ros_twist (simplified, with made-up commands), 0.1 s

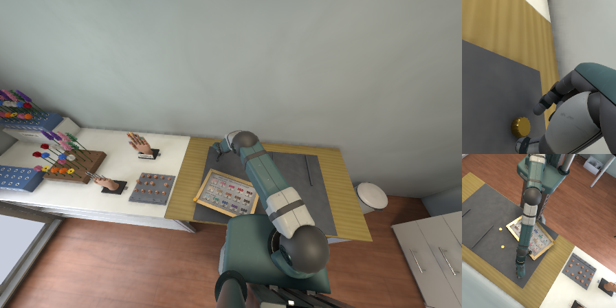R 652 331 38, 20 -18 -96, 65 76 -1, 21, tips 15 22 124, 15 72 125, 6 43 74. Base. Camera 11 181 967, 56 6 -83, 11 -99 0

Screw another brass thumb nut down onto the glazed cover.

twist: {linear: {x: 0.000, y: 0.000, z: 0.000}, angular: {x: 0.00, y: 0.00, z: 0.00}}
gripper: {position: 0.021}
thumb: {thumb_x: 0.000, thumb_y: 0.000, thumb_z: 0.000}
index: {index_x: 0.000, index_y: 0.000, index_z: 0.000}
middle: {middle_x: 0.000, middle_y: 0.000, middle_z: 0.000}
cmd_vel: {linear: {x: 0.000, y: 0.000}, angular: {z: 0.00}}
